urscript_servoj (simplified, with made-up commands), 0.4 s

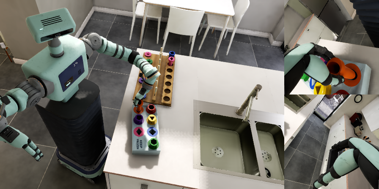R joints -17 106 70 92 149 -127 60, 313 -466 503, 0 0 -100, 100 0 0, 81, tips 13 -10 103, 18 89 104, 3 90 105. L joints 44 43 -28 101 124 -107 -13, 425 139 132, 0 0 -100, 13 99 0, 43, tips 12 -10 104, 20 -65 105, 5 -66 105. Torso joints 356. Base. Camera 728 -578 1160, -24 59 -77, 89 46 8
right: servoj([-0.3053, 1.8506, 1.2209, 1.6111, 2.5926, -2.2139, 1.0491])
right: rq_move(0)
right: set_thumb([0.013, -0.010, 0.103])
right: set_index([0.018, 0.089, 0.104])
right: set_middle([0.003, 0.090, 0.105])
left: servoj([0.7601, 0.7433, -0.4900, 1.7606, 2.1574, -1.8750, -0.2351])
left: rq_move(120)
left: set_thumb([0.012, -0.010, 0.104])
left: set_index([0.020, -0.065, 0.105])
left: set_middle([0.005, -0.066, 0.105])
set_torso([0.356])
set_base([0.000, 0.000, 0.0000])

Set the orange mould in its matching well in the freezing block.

left: servoj([0.7196, 0.7182, -0.4930, 1.7422, 2.1069, -1.8559, -0.2821])
left: rq_move(168)
left: set_thumb([0.013, -0.024, 0.103])
left: set_index([0.019, -0.057, 0.104])
left: set_middle([0.005, -0.058, 0.103])
set_base([0.000, 0.000, -0.0003])
